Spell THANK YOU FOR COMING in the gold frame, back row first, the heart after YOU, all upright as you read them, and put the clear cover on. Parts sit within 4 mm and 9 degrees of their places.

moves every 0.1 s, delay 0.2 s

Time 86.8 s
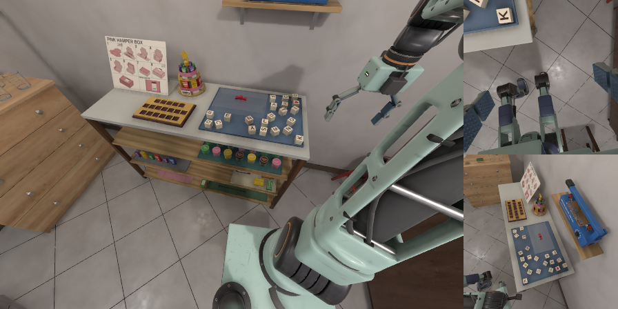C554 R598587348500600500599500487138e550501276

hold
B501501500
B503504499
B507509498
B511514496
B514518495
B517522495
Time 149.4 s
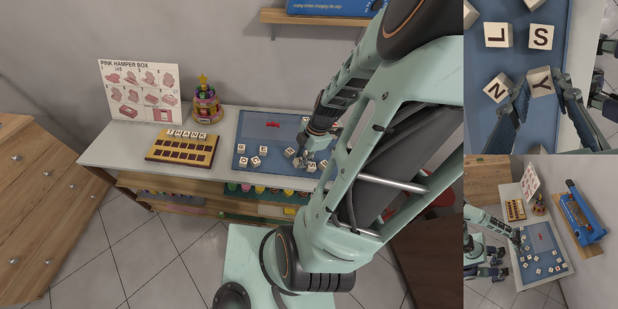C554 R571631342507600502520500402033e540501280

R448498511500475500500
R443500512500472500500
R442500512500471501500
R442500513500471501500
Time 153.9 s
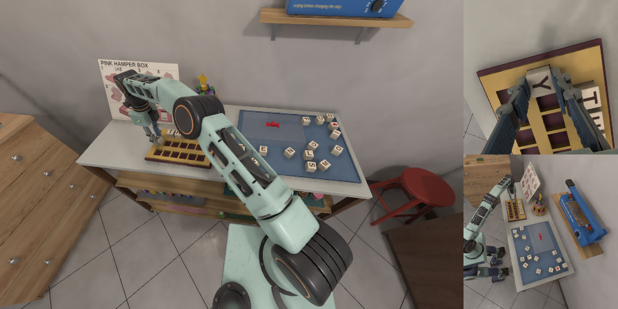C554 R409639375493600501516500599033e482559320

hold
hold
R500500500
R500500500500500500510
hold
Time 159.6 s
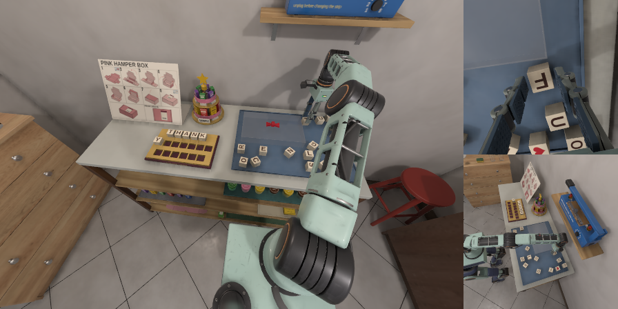C554 R602639415500600500501500600043e575560331

R500504500
R500503500500500500485
hold
hold
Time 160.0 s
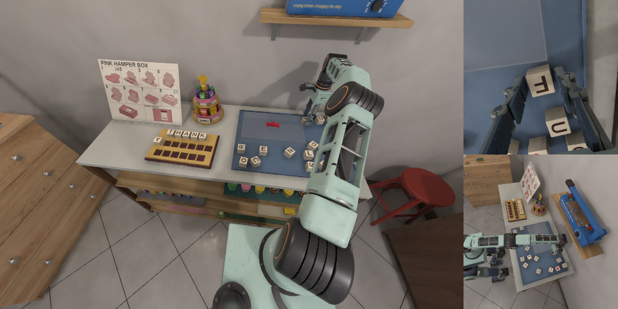C554 R602641415500600500501500600042e576561332

hold
R500499500
R500494500500500500494
R500487500
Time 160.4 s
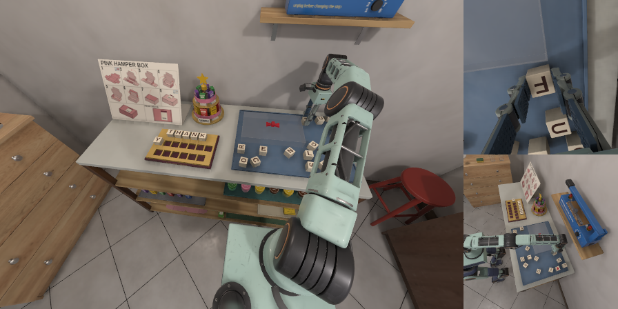C554 R602641415500600500501500600033e576561332

R498474500
R494465498500498500500
R483463495500495500500
R470468491500492500500
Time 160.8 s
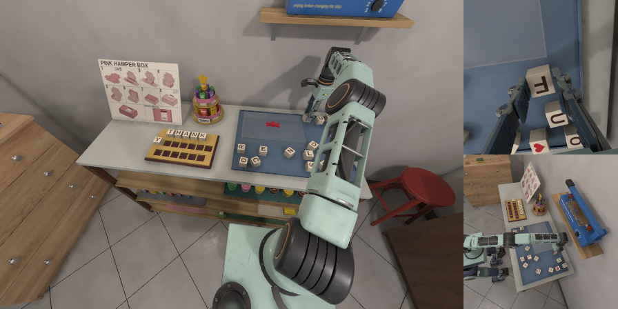C554 R601633415500600500500500600033e575559331

R455481487500488500500
R446493483500486500500
R442499482499485500500e486466482
R439499482499484500500
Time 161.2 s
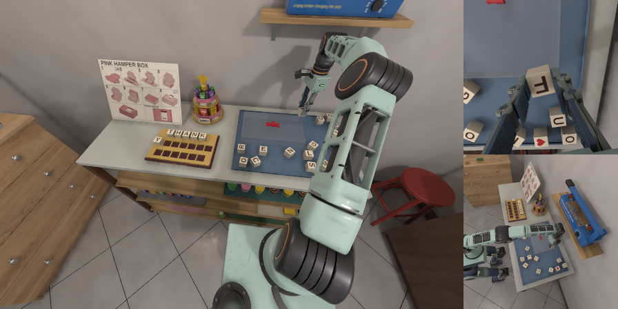C554 R583622409500600501483499599033e569538323

R440500483499483501500
R440500482500483501500
R442500482500484501500
R441500482499485501500
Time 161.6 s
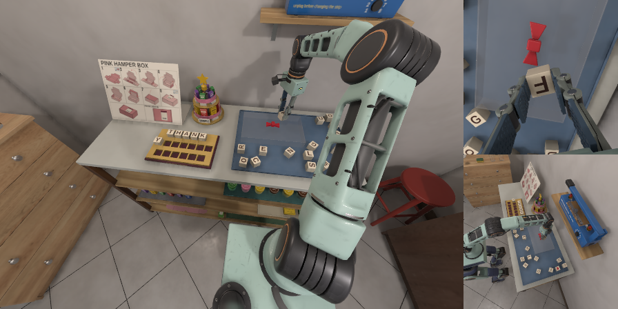C554 R557623401501600501459500591033e561527316

R441500483499485500500
R440500483500484500500
R440499482500484501500
R441500482499484501500
